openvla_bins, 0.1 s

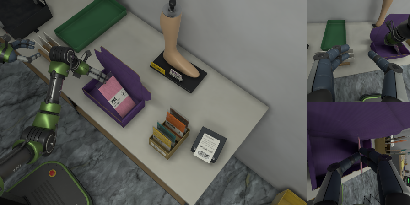R -233 -107 1296, 75 39 54, 54 12 -84, 0, tips 0 -4 144, 12 10 147, -12 10 147. L -518 -226 1219, 71 -23 67, 58 73 -37, 44, tips 0 31 145, 12 -30 147, -12 -30 147. Base. Camera 1267, 0 -44 -90

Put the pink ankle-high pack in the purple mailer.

124 129 136 126 120 127 0 128 128 128 128 128 128 128 128 128 128 128 128 128 128 128 90 128 128 128 128 128 128 128 128 128 128 128 128
